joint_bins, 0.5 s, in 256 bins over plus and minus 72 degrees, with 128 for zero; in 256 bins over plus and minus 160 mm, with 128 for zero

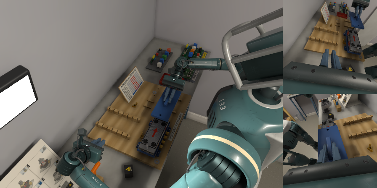R joints 39 53 -50 103 -68 69 -71, 395 -124 155, -17 80 -58, 98 20 0, 15. L joints 22 36 1 87 -90 93 -69, 486 267 164, 18 -81 -56, -98 -21 0, 10. Torso joints 505. Base. Camera 69 565 946, 41 -57 -71, -80 -60 2

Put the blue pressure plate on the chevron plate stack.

134 104 113 137 101 113 160 0 128 128 128 128 128 128 128 23 128 128 128 128
